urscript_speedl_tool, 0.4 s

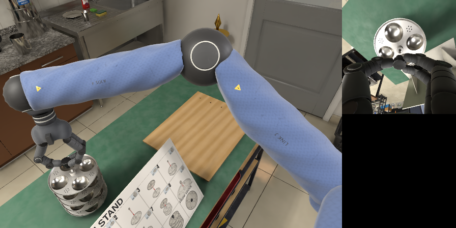R -377 648 473, 5 98 -17, 96 0 28, 19, tips 0 -23 158, 15 19 160, -15 19 159. Base. Camera 894, -3 68 74, 100 4 0

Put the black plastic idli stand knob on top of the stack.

speedl(in_tool([0.026, 0.002, 0.046, 0.00, 0.00, 0.00]), a=5)
rq_move(248)
set_thumb([0.000, 0.000, 0.000])
set_index([0.000, 0.000, 0.000])
set_middle([0.000, 0.000, 0.000])
set_base([0.000, 0.000, 0.000])
